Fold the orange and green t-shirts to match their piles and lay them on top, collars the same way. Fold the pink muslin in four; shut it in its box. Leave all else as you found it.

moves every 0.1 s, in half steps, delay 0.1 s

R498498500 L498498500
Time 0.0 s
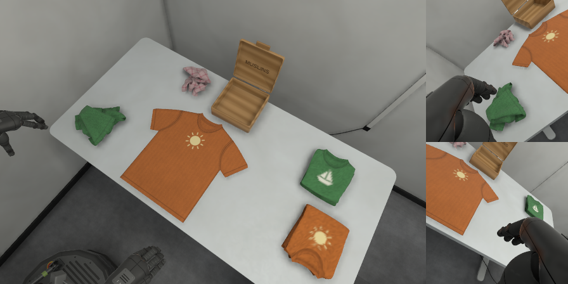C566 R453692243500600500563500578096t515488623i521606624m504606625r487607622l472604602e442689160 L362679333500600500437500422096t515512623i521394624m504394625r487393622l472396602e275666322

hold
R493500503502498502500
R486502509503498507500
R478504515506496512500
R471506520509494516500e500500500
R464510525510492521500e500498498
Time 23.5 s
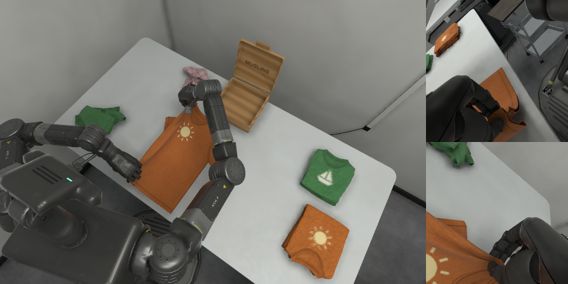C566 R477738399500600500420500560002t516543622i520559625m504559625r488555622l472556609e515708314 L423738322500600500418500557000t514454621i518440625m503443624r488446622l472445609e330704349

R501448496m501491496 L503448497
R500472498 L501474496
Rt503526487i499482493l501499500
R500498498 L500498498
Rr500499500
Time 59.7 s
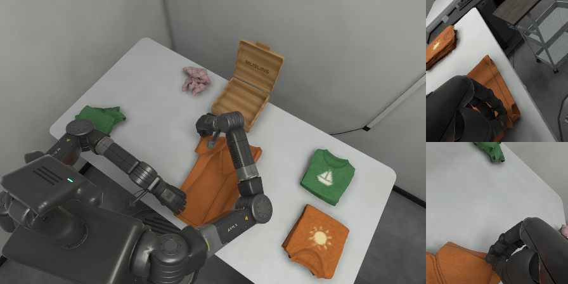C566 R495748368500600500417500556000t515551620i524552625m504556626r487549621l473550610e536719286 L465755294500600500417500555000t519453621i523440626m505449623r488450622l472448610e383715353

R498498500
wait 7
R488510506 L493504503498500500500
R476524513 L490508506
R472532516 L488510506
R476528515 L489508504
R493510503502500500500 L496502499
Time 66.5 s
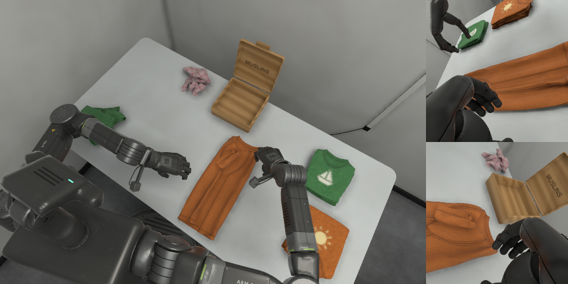C566 R549728325500600500477500597049t515515624i521579625m504579625r487579621l472581609e552666225 L467728322501600500400501499049t515485624i521421625m504421626r488421622l472418609e374698360

R515480479500520500500 L484480533502484500500
L493492511
hold
hold
L498498500500500500500
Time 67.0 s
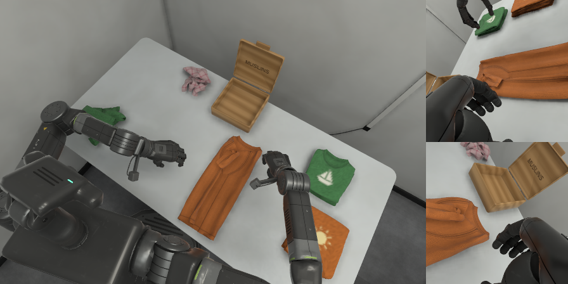C566 R552725321500600500489500599050t515514624i521579625m504579625r487580621l472582609e550660222 L464725328501600501401501489050t515486624i521421625m504420626r488420622l472418609e371697360

R484500509497494497500t500499500i500501500m500501500r500501500l501501500
R462508522491482496500
R452514530487476493500t500498500i500502500m500502500l500502500
R457514527485476493500r500501500l500501500e524676557
R462512524487480493500t500498500m500502500r500502500l500501500e509678570
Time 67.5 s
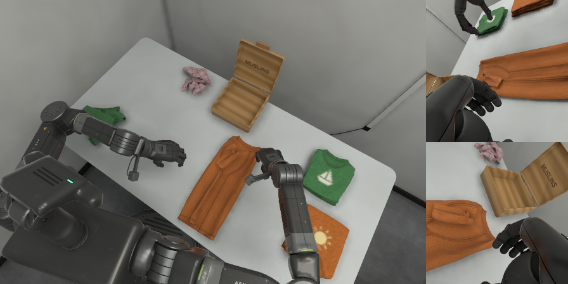C566 R546728326504600493477508597052t515513624i521581625m504581625r487581621l473583609e555682230 L464725328501600501401501489050t515486624i521421625m504420626r488420622l472418609e371697360

R454510531487478493500i500501500l500501500
R445514533483474492500i500502500l500502500
R443512536483472492500t500499500m500501500
R445514535483472492500t500498500m500502500r500502500
R443514532483470492500i500501500
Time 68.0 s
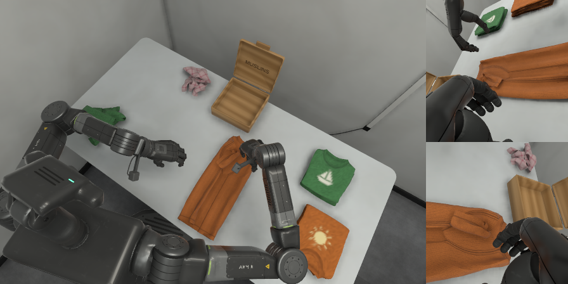C566 R534731334512597481458522588056t515511624i521583625m504582625r487583621l472586609e552707254 L464725328501600501401501489050t515486624i521421625m504420626r488420622l472418609e371697360

R444514530483472492500t500498500i500502500m500502500l500501500
R443514532483472492500
R447518533485474493500i500501500
R453528528491482496500
R463542520
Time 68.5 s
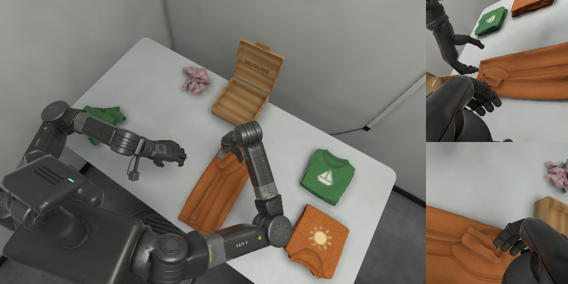C566 R521736342524593472440537571060t515509624i521584625m504584625r487584621l472587609e546712274 L464725328501600501401501489050t515486624i521421625m504420626r488420622l472418609e371697360

R467550517
R470550516
R479540512
R493528503
R498520498
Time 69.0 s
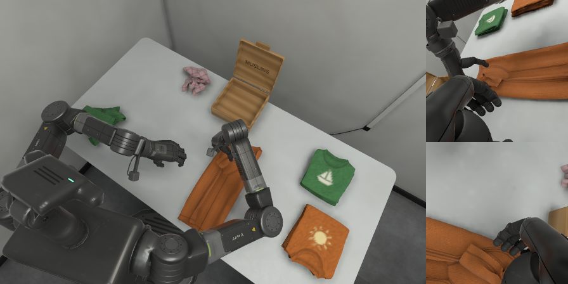C566 R514748346525593472439538570060t515509624i521584625m504584625r487584621l472587609e542718276 L464725328501600501401501489050t515486624i521421625m504420626r488420622l472418609e372697360

R501520496
R501518496
R501518496
R506512491
R511502486
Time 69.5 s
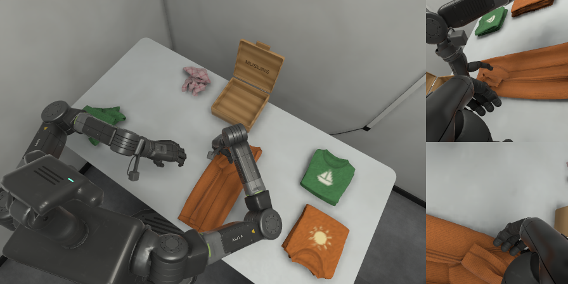C566 R515754345525593472439538570060t515509624i521584625m504584625r487584621l472587609e543719273 L464725328501600501401501489050t515486624i521421625m504420626r488420622l472418609e372697360

R512496484
R512496482
R512498482
R514496483
R514496485
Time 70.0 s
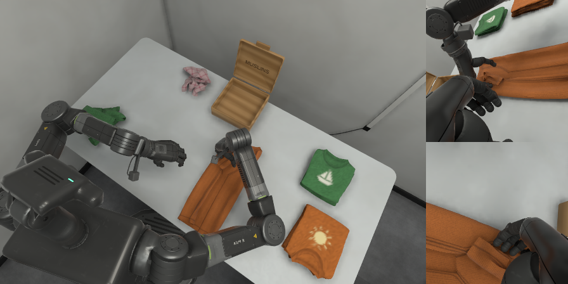C566 R519754341525593472439537570060t515509624i521584625m504584625r487584621l472587609e545718268 L464725328501600501401501489050t515486624i521421625m504420626r488420622l472418609e372697360

R514496483
R515498481
R517498479
R517498477
R517498477
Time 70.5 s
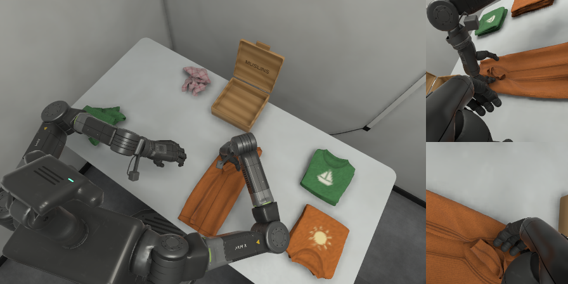C566 R523754337525593472439537570060t515509624i521584625m504584625r487584621l472587609e547716262 L464725328501600500401501489050t515486624i521421625m504420626r488420622l472418609e371697360

R517496477
R517496479
R517498477
R519498478
R519498478
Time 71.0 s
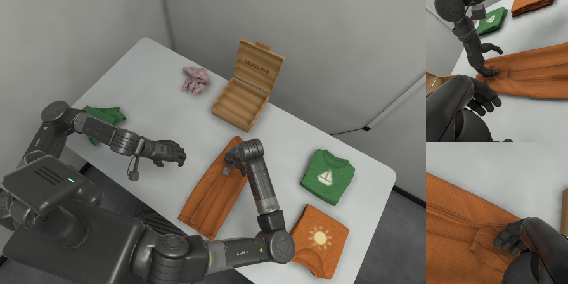C566 R528754331525593472439537570060t515509624i521584625m504584625r487584621l472587609e550713255 L464725328501600500401501489050t515486624i521421625m504420626r488420622l472418609e371697360

R517498477
R517496477
R519492478
R519490478
R517490477
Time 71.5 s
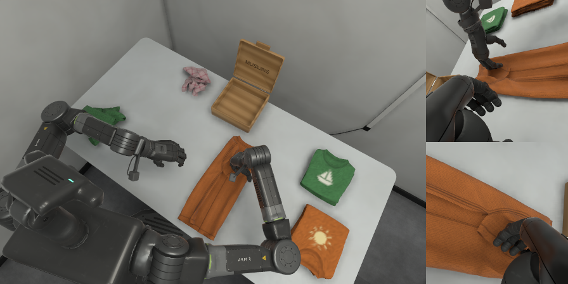C566 R534753326525593472439537570060t515509624i521584625m504584625r487584621l472587609e552708248 L464725328501600500401501489050t515486624i521421625m504420626r488420622l472418609e371697360

R513480480
R507468485
R507460489
R506460491
R506460491
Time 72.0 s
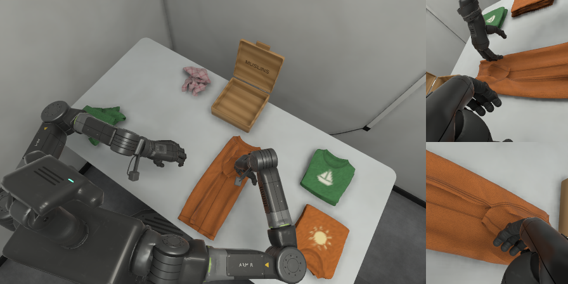C566 R537747322525593472439537570060t515509624i521584625m504584625r487584621l472587609e553703245 L464725328501600500401501489050t515486624i521421625m504420626r488420622l472418609e371697360

R506460491
R504472493
hold
hold
hold
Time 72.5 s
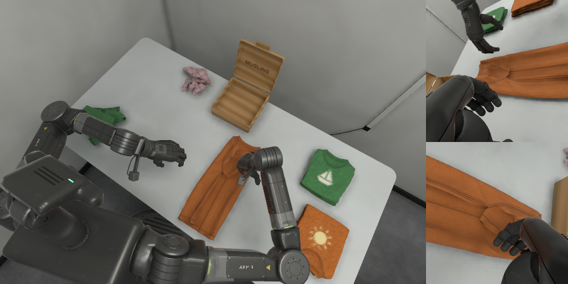C566 R538741320525593472439537570060t515509624i521584625m504584625r487584621l472587609e554701244 L464725328501600500401501489050t515486624i521421625m504420626r488420622l472418609e371697360

R498498502 L496498499
R494496507 L493498503500498500500 B499499498
R489496514500498500500 L488498508 B498497495
R485498519500496500500 L483498511500498500500 B497496493
R480500524500496500500 L480498516500496500500 B496495491
R474498531500496498500 L475498521500494500500 B495493489
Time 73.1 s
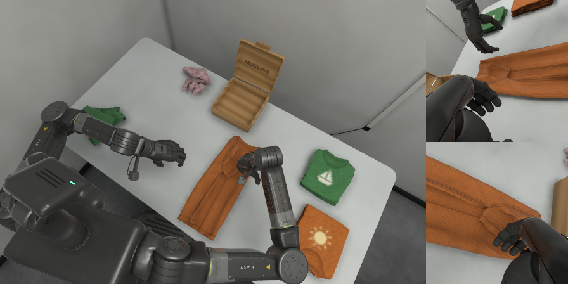C566 R538741321524593472439537570060t515509624i521584625m504584625r487584621l472587609e554705246 L464725328501600500401501489050t515486624i521421625m504420626r488420622l472418609e371697360

R471496538500494498500 L470498524500494500500e463492500 B494492487
R467496544500492500500 L467498527500494500500 B493491485
R464496549500492500500 L462498530500494500500 B492490483
R461498555500492500500 L459498534500492500500 B491489481
R458498558500492500500 L457498535500492500500 B491489480
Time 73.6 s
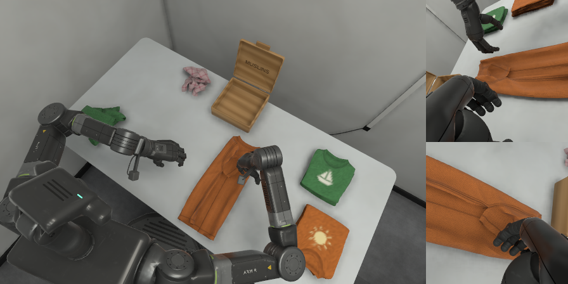C566 R538741321525593471439538569060t515509624i521584625m504584625r487584621l472587609e554711248 L464725328501600500401501489050t515486624i521421625m504420626r488420622l472418609e370696357

R456498560500492500500 L455498537500490500500 B490488479
R455498564502490498500 L452498538500490500500 B490488478
R455496562502490498500 L452498538500492500500 B490488478
R455496564500490500500 L452498540500492500500 B490487478
R453498563500490500500 L454498541500490500500 B490487479
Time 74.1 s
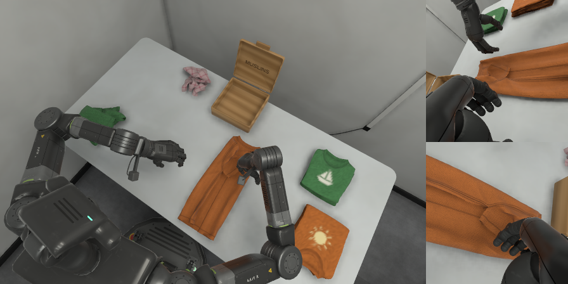C566 R538741321525592471439538569060t515509624i521584625m504584625r487584621l472587609e553714249 L464725328501600500401501489050t515486624i521421625m504420626r488420622l472418609e368696352

R455498562502492500500 L457498537500490500500 B490488479
R458496560502492498500 L455498537500492500500 B490488479
R458496556500492498500 L455498535500492500500 B491488480
R461498555500492500500 L459498534502492500500 B491489481
R464498549502492500500 L466498533502492500500 B492490482
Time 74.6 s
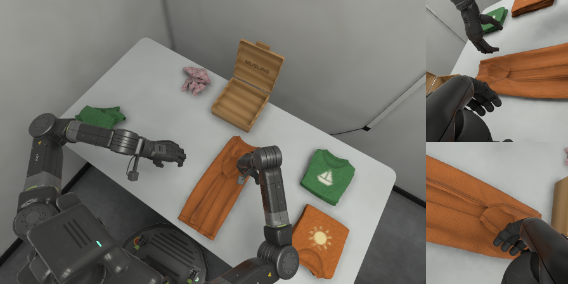C566 R538741320525592471439538569060t515509624i521584625m504584625r487584621l472587609e550713248 L464725328501600500401501489050t515486624i521421625m504420626r488420622l472418609e366695346

R467498546502492500500 L467498529500494500500 B493491484
R470496540 L469498526500494500500 B494492486
R476498533500496500500 L475500521500494502500 B494493488
R480498526500496498500 L480498516 B495494490
R485498521500496500500 L483498512500496500500 B497496492
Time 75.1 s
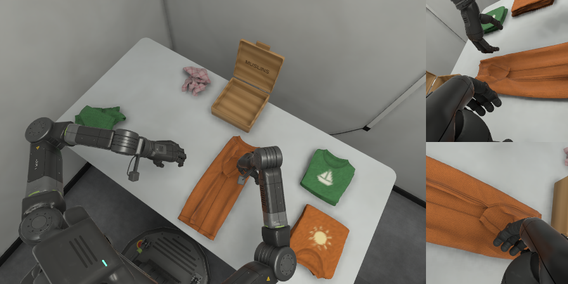C566 R538741320525592471439538570060t515509624i521584625m504584625r487584621l472587609e548712247 L464725328500600500401500489050t515486624i521421625m504420626r488420622l472418609e365694342

R489498514 L488498508e484490496 B498497495
R494498507500498500500 L495498505
hold
R500496498
L498498500
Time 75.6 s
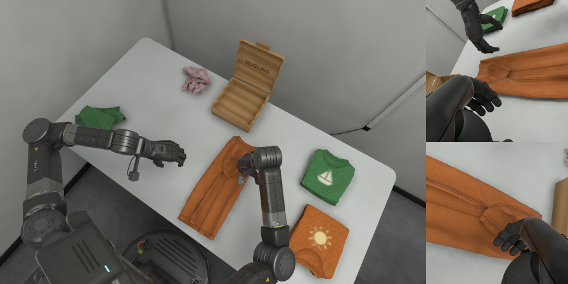C566 R538741321525592471439538569060t515509624i521584625m504584625r487584621l472587609e548711247 L464725328501600500401501488050t515486624i521421625m504420626r488420622l472418609e364693341

hold
hold
hold
R506498512505508503500t500503500i500499500m500499500r500499500l500499500 L529504517500498500500t500499500i500501500m500501500r500501500l501501500
R513496525511518505500t500508500i500497500m500498500r500498500l500497500 L557512536500494500500i500500501
R515498532515522507500t500501500i500499500m500499500 L572516543500494500500t501495500i500502500m500502500
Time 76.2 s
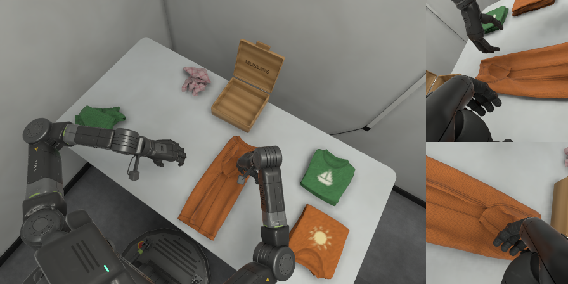C566 R539741322523593473441536572058t515511624i521584625m504584625r487584621l472586609e547711248 L468726331501600500401501487049t515485624i521421625m504421626r488420622l472418609e370694343

R515498532515520507500t500506500i500496500m500497500r500497500l500497500 L572516545500494500500t500499500r500502500l500501500
R513496532515520507500t500499500i500498500l500499500 L570514543500492500500t500496500i500503500m500502500l500501500
R513494532515520506500t500504500m500499500r500497500l500498500 L570514543502492500500t499500500i500501500m500501500
R514496530515522506500t501510499i500495500m500497500 L570514545502494498500t500501500l500502500
R514496530515522507500t500499500i500499500m500499500r500497500l500497500 L572514545502494498500t500501500i500501500m500501500r500501500e567502503
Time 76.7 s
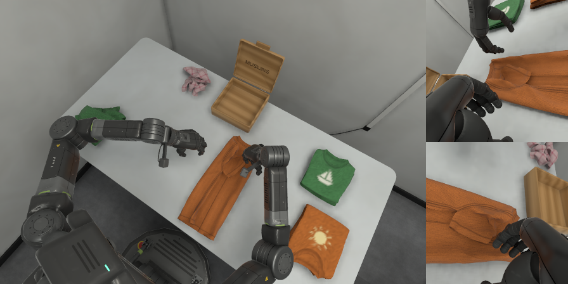C566 R542741332513597482454522586050t515516624i521581625m504581625r487580621l472582609e546713248 L486731343500600500402500481044t515482624i521423626m504423626r488422622l473420609e388697345

R513498532515520507500t500504500i500496500m500497500 L570514545502492500500
R513498532515520506500t499497500m500498500 L572514545500492500500t500498500m500502500r500502500l500501500
R513498532515522506500t500502500i500498500m500499500r500498500l500498500 L570516545500494498500t500496500i500503500l500501500
R513496532515522507500t500506499i500496499m500498499r500497500l500497500 L570514545502494498500t500498500i500501500r500502500
R513496532515520507500t500499500i500499500m500499500 L570514545502492498500t500497500i500503500m500502500l500501500
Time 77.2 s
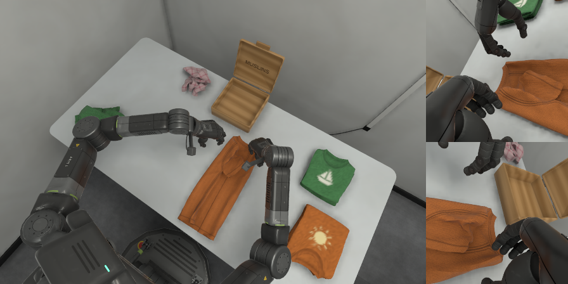C566 R546741341504600493471508595043t515519624i521576626m504578625r487577621l472579609e545714249 L505735355499600499403499476040t515481624i521426626m504425626r488424622l473422609e406698344

R512498529513520505500t500503500i500497500m500498500r500498500l500498500 L568516542t500501500i500501500m500501500l500501500
R507508524t500498500i500499500 L553522530500496498500t500499500l500502500
R502518519504504501500t500501500i500499500m500499500r500498500l500499500 L535528518m500501500r500501500
R500524516t500506500i500497500m500498500 L524532512
R500526516t500499500i500501500m500499500l500499500 L524532512i500501500r500502500l500501500
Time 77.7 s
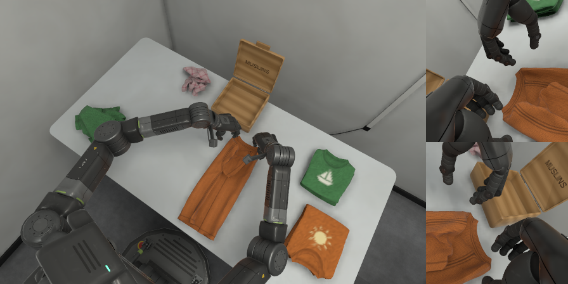C566 R548743348500600500482500598038t515521624i521573625m504576625r487574621l472576609e542715251 L519742363499600499404499472038t515480624i521427626m504427626r488426622l472424609e420700340

R500526516t500503500i500498500m500498500 L524532512t500499500m500501500
R498524516t500497500i500501500m500497500 L523532509
R498514508 L513520505
hold
hold
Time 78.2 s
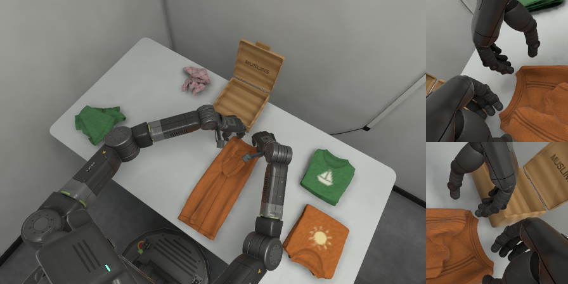C566 R548749352500600500482500598036t515522624i521573625m504572625r487573621l472575609e540715254 L524749366500600499404499472036t515479624i521428626m504428625r488427622l472425609e426702337

Ri500499500
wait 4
R498496498
hold
hold
R498498498
hold
R498500498 L498500498
R498504500 L498504498
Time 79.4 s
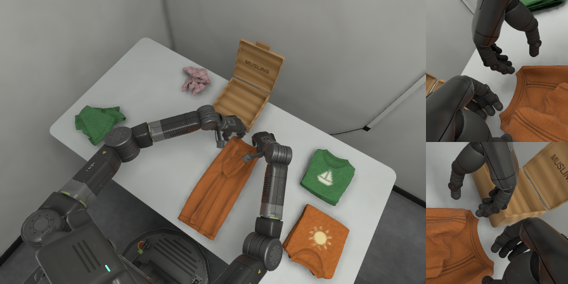C566 R548749352500600500482500598036t515521624i521572625m504572625r487573621l472575609e540715254 L524749366500600500404500472036t515479624i521428626m504428625r488427622l472425609e426702337

R498508500 L498508498
R498510500 L500510498
R498510498 L500510498
R498508500 L498510498502500500500
R498508500 L497508497e502500500
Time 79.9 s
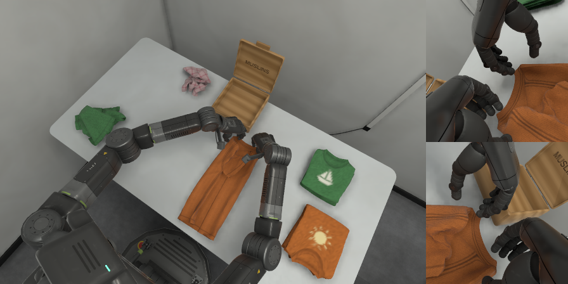C566 R548752352500600500482500598036t515521624i521572625m504572625r487573621l472575609e539716254 L525752366500600500404500472036t515479624i521428626m504428625r488427622l472425609e426703337

R496508499 L498508498e502500500
R498510500 L498508500e504502499
R498508500 L498510498
R498508500 L498508498
R498510498 L498510498
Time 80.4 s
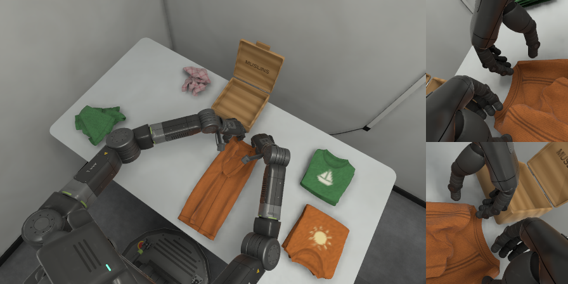C566 R548755352500600500482500598036t515521624i521572625m504572625r487573621l472575609e539718254 L525755365500600500404500472036t515479624i521428626m504428625r488427622l472425609e426704337

R498510498 L498510498
R498510498 L500510498
R498510500 L500508498
R498508500 L498508498
R498508500 L498508498
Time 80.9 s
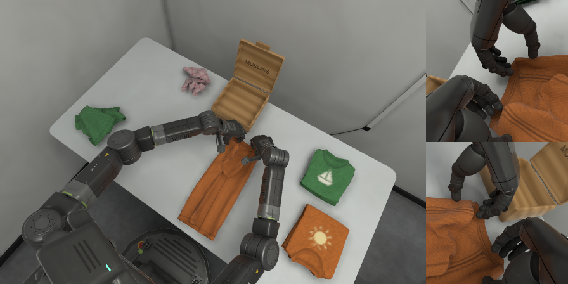C566 R548758352500600500482500598036t515521624i521572625m504572625r487573621l472575609e538719254 L525758365500600500404500472036t515479624i521428626m504428625r488427622l472425609e427705336

R498508500 L498508498
R498506500 L498506498
hold
hold
R498498498 L498498498
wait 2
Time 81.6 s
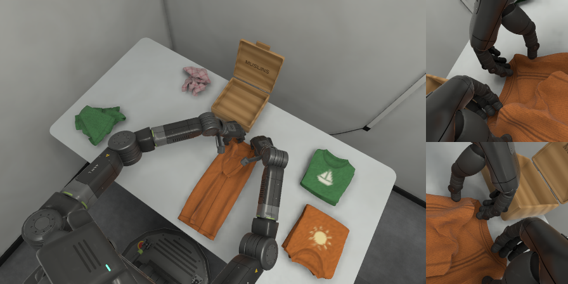C566 R548760352500600500482500598036t515521624i521572625m504572625r487573621l472575609e538719254 L525760365500600500404500472036t515479624i521428626m504428625r488427622l472425609e427706335

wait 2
R498500498 L498500498
R498504500 L498504500
R498506500 L498506500
R496504499 L498504498
R497504497 L498504498
R498504498 L498504498
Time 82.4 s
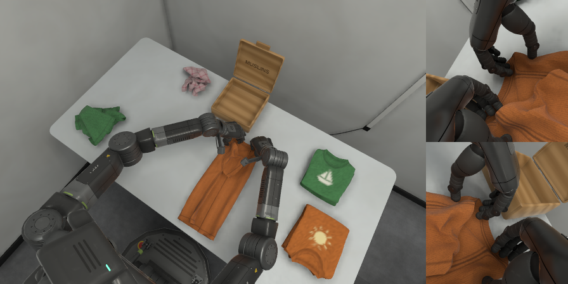C566 R548762353500600500482500598036t515521624i521572625m504572625r487573621l472575609e537720254 L525762365500600500404500472036t515479624i521428626m504428625r488427622l472425609e427707335

R498506498 L498506500
hold
R498506498498502500500 Li500499500
hold
R498506500500500500500
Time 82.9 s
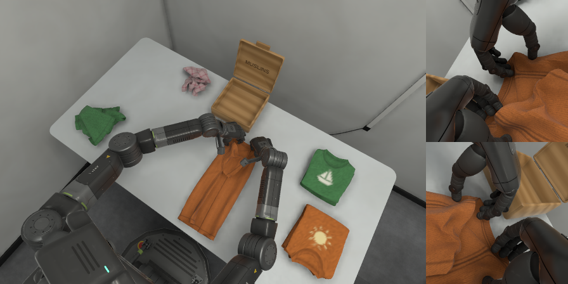C566 R548762352500600500482500598035t515522624i521572625m504572625r487573621l472575609e537720254 L525762365500600501404500472036t515479624i521428625m504428625r488427622l472425609e428707335

Rt501499501 Lm500499500
hold
Rt501500501
hold
Rt501502500r500496500l500496500 Lt500499500i501500500r500503500l500504500
Rt501508499i500497500m500498500r500493500l500493500 Lt501492499i500504500m500502500r500506500l500507500
R501506496t501513497i500494499m500497499 Lt501486497i500507498m500503499
Rt501514497i500493499m500496499 Lt501483496i499509498m500505499
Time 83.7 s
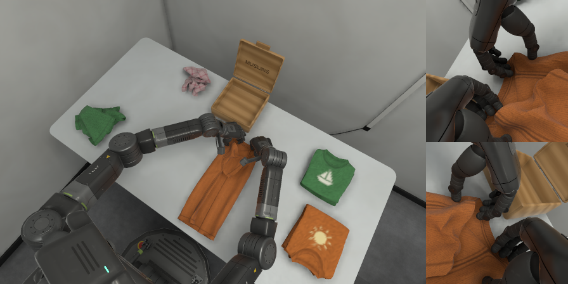C566 R548762353500600500482500598032t515523624i521570625m504571625r487568622l472571609e537720254 L525762365500600500404500472032t515476624i521430625m504429625r488431622l472429609e428707335

Rt501515496i500492498m500495499r500498500l501497500 Lt501483496i500510498m500506499r500503500l500503500
Rr500498500 L496504499t501489497
R498502498t501505499m500497500r500497500l500497500 Lt501496499m500503500r500503500l500503500
R498502498t500499501i500499500r500497500l500497500 L494504499t500502501i500502500r500504500l500504500
R498504498t500496502i500500501r500497500 Lt499506503i500500501m500500501r500504500
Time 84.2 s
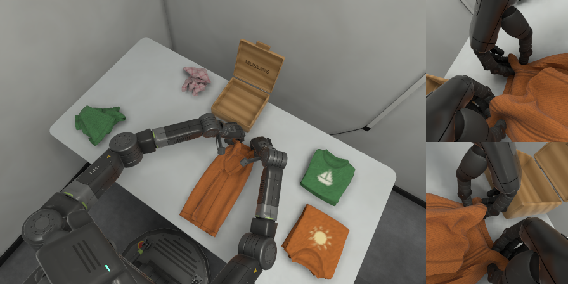C566 R548762353500600500482500598010t516539621i521563624m504566624r487564621l472566609e537720254 L525762365500600500404501472006t516459620i521439624m504436624r488436622l472434609e428707335

Rt499494502i500501501m500500501 L494506499t499507503i500499501l500503500
R499506496r500498500l500499500 Lt499506502m500500501r500502500l500502500
Rt500494502m500500501l500498500 Lr500502500l500502500
Rl500499500 Lt500503501
R501508496t500495502i500501501r500501500l500501500 Lt500504502i500498501r500499500l500498500
Rt500494502i500502501m500501501r500502500l500502500 Li500497501m500499501r500498500
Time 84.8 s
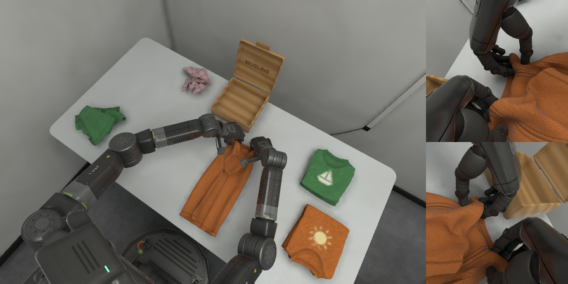C566 R548762353500600501482499598015t516535623i521564625m504565625r487562622l472564609e537720254 L525762365501600501404501472014t515466624i521438625m504436625r488439622l472437609e428707335

R501508496t500500501i500499500m500499500r500499500l500499500 Lt500499500i500500501m500500501r500501500l501500500
Rt500506499i500496499m500497500 Lt501495499i500503500m500502500l500502500
R501508496t501509498i500494498m500497499 Lt500497499i500502500l500503500
Rt501513496i500492498m500495499r500498500l500498500 Lt501494498i500503499m500503499r500502500
Rt501511496i499493498m500496499r500498500 Lt501493498i500504499m500503499l500502500
Rt502515493i499491497m500495498 L494506499t501489497i500506498m500503499
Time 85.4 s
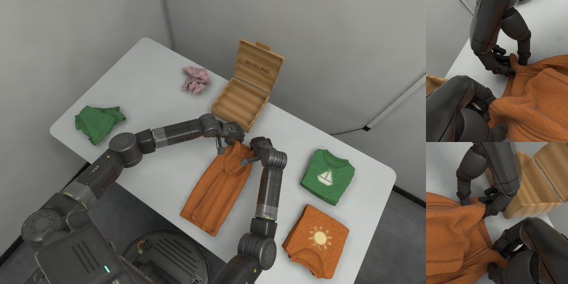C566 R548762353500600500482500598004t516542621i521560624m504561624r487560622l472561609e537720254 L526762365501600501404501472007t516461622i521440624m504439624r488442622l472440609e428707335

Rt502516493i499490497m500495498r500498500l500499500 Lt502484494i499510497m500505499
Rt503519491i500488496m500494498l500499500 L494506501t502480490i499513495m500506498r500501500
Rt503520490i500487495m500494498 Lt502479490i499514495m500507498r500502500l500501500
Rt503521490i499486495m500493498r500499500l500498500 Li499515495
Ri499486495r500498500 Lt503479490m501506498l500502500
L496508501t503478489i499516494m501507497r500502500
R501508496t503522490i499485495m501492498l500499500 Ll500502500
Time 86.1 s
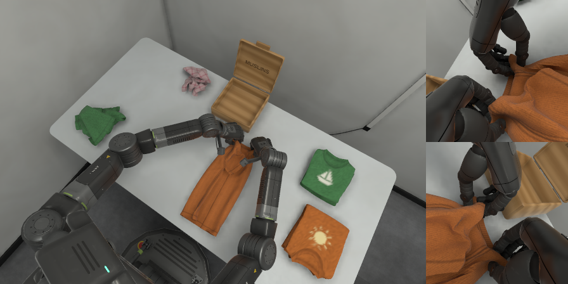C566 R548762353500600501482499598002t516543621i521560624m504560624r487557622l472559609e537720254 L525762365501600500404501472000t516456622i520441625m504442624r488444622l472442609e428707335

Rt503522489 Li500517494
Ri499484494m501492497r500498500l500499500 L494508501
Rt503523488m500492497l500498500 Lr500501499
Lt502477488m500507497l501501500
Lt502477488r500501500
Rm501492497 Li498517493r500501500
Ri500483494r500499499 Lm501507498
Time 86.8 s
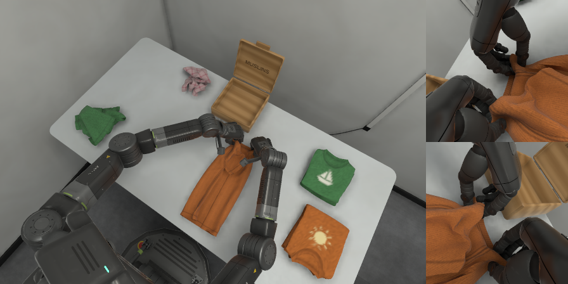C566 R548762353500600501482499598001t516543622i520559625m504559625r487556622l472556609e537720254 L525762365501600501404501472000t516456622i521441625m504443624r488446622l473444609e428707335

hold
R501506496 L494504501t503476488
R499496496t503524488r501499500 L494496501i499518493r500501500l500501500
R499484496 L494486499m500507497
R499474496498500500500m500491497r500498500 L496476499500500502500
R497466493498500500500t503525488l501499500 L495468495500500502500r500501500
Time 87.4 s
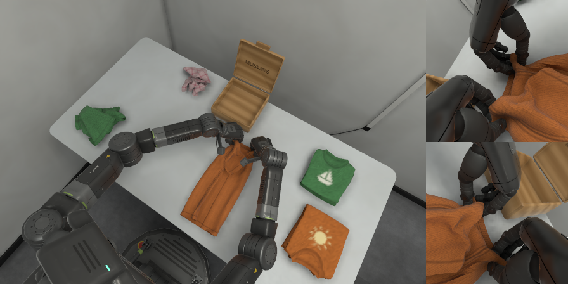C566 R548761352500600500482500598001t516543622i521559625m504559625r488555622l472556609e538719254 L525761365500600500404500472000t516456622i521441625m504444625r488447622l473445609e427706335

R494458488i499483493 L492460490
R491452486 L491454486m501507497
R489450485t503526487i499482493m501491496l500499500 L489450485
R488450483r500498500 L488450483
R485450476 L485450476
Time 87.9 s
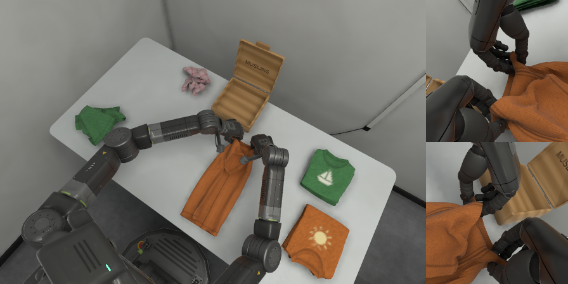C566 R546750350500600499482501598001t516543623i521559625m504558625r487554622l473555609e541718252 L523750362499600500404499472000t516456622i521441625m504444625r488448622l473445609e423702338

R481450467 L480448469
R477450464 L478450462e476478515
R476452462 L476452462
R472456459m500490496 L473456457
R470462452 L470462452
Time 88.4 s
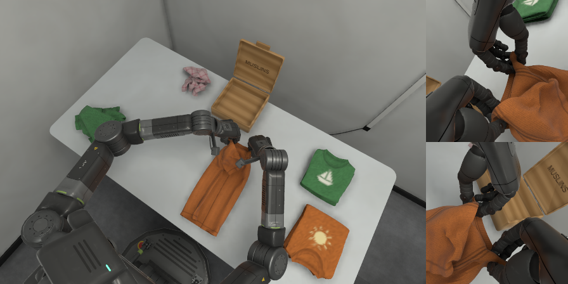C566 R541737341500600500482501598001t516543623i521559625m504558625r487553622l473555609e545718246 L518737354499600500404500472000t516456622i521441625m504444625r488448622l473445609e416697342

R468464450 L470464450
R469466448 L468464450
R467470445l500499500 L465470445
R463478444 L464478443
R462480442 L464480441
